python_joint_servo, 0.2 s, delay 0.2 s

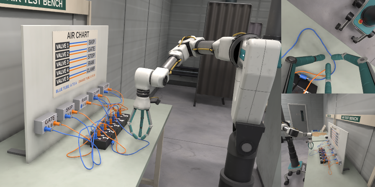R joints 87 56 -115 130 70 -71 -18, 426 -206 76, 0 0 -100, -11 99 0, 18, tips 0 -16 199, 13 8 198, -13 8 198. Torso joints 486. Base. Camera 183 948 607, 21 -94 -26, -97 -23 7
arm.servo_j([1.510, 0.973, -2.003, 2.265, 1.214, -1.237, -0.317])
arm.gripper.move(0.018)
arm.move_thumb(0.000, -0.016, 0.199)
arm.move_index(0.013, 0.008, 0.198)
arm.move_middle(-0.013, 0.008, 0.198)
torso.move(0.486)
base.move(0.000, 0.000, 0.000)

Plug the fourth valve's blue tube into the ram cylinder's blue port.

arm.servo_j([1.398, 0.833, -1.994, 2.129, 1.153, -1.189, -0.139])
arm.gripper.move(0.021)
arm.move_thumb(0.000, -0.017, 0.200)
arm.move_index(0.015, 0.009, 0.200)
arm.move_middle(-0.015, 0.009, 0.200)
